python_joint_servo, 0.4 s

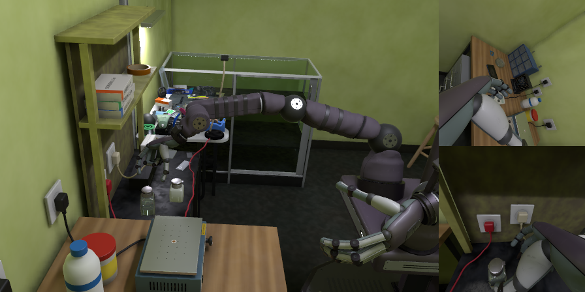R joints 3 69 26 33 134 -38 -132, 889 -33 807, 20 48 -85, 92 -39 0, 52, tips 15 -5 140, 15 89 141, 6 35 80, -9 32 70, -23 32 63. L joints 35 -27 -8 119 56 27 21, 433 489 1064, 90 -41 -14, -33 -86 39, 114, tips 15 24 137, 21 -109 141, 4 -109 141, -13 -110 136, -28 -111 118. Torso joints 334. Camera 654 1088 1502, 1 -89 -46, -100 -3 4
right.servo_j([0.054, 1.202, 0.446, 0.584, 2.344, -0.659, -2.298])
right.gripper.move(0.052)
right.move_thumb(0.015, -0.005, 0.140)
right.move_index(0.015, 0.089, 0.141)
right.move_middle(0.006, 0.035, 0.080)
right.move_ring(-0.009, 0.032, 0.070)
right.move_little(-0.023, 0.032, 0.063)
left.servo_j([0.606, -0.474, -0.143, 2.070, 0.971, 0.472, 0.360])
left.gripper.move(0.114)
left.move_thumb(0.015, 0.024, 0.137)
left.move_index(0.021, -0.109, 0.141)
left.move_middle(0.004, -0.109, 0.141)
left.move_ring(-0.013, -0.110, 0.136)
left.move_little(-0.028, -0.111, 0.118)
torso.move(0.334)

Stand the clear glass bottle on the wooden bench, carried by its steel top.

right.servo_j([0.043, 1.238, 0.441, 0.554, 2.340, -0.650, -2.297])
right.gripper.move(0.046)
right.move_thumb(0.015, -0.002, 0.140)
right.move_index(0.015, 0.085, 0.141)
right.move_ring(-0.009, 0.032, 0.069)
left.servo_j([0.606, -0.474, -0.144, 2.069, 0.971, 0.474, 0.360])
